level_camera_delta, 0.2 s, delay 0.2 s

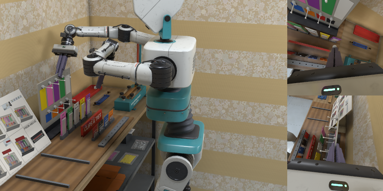R -445 544 1798, -18 79 -58, -96 -1 29, 6. L -242 615 1839, -31 91 27, -10 -31 94, 3. Base. Camera 1623, 0 34 94, 100 -1 0

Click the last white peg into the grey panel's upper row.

R500513501502499499494 L440459506497517546498 B500500500
